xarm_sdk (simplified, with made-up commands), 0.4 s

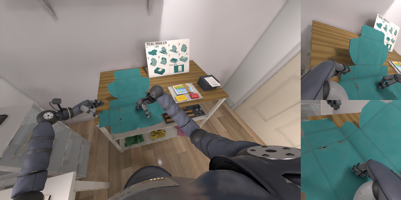R 495 -55 852, -28 9 -96, 84 51 -19, 96, tips 15 -13 123, 21 106 124, 3 105 126, -13 107 121, -28 104 102. L 535 192 927, -16 -87 -47, -99 10 14, 96, tips 15 12 123, 21 -102 125, 4 -106 125, -13 -106 122, -28 -104 102. Base. Head -14 50. Camera 121 -17 1424, 63 -16 -76, -24 -97 0
right.set_servo_cartesian([495.1, -55.0, 852.0, -168.5, -12.3, 118.9])
right.set_gripper_position(850)
right.move_thumb(15.1, -12.7, 122.8)
right.move_index(21.1, 105.9, 124.1)
right.move_middle(3.3, 104.6, 125.9)
right.move_ring(-12.5, 107.0, 121.3)
right.move_little(-28.1, 104.4, 102.2)
left.set_servo_cartesian([534.5, 192.5, 927.4, 163.9, -60.6, -81.9])
left.set_gripper_position(850)
left.move_thumb(15.0, 12.1, 123.0)
left.move_index(21.0, -102.0, 125.4)
left.move_middle(3.9, -106.1, 125.1)
left.move_ring(-12.5, -106.0, 121.6)
left.move_little(-28.2, -104.4, 102.2)
base.move(0.0, 0.0, 0.0)
head.move(-14.0, 50.0)

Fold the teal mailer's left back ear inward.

right.set_servo_cartesian([492.9, -57.5, 840.7, -165.6, -12.7, 118.3])
right.move_thumb(14.9, -12.0, 123.1)
right.move_index(21.1, 105.6, 124.3)
right.move_middle(1.4, 110.1, 126.5)
right.move_ring(-12.8, 107.7, 121.7)
right.move_little(-28.2, 104.3, 102.2)
left.set_servo_cartesian([594.1, 208.6, 886.6, 159.1, -29.4, -88.9])
left.move_thumb(15.0, 12.0, 123.1)
left.move_index(21.2, -105.5, 124.3)
left.move_middle(4.0, -106.2, 125.3)
left.move_ring(-12.4, -106.7, 121.5)
base.move(0.1, 0.0, 0.0)
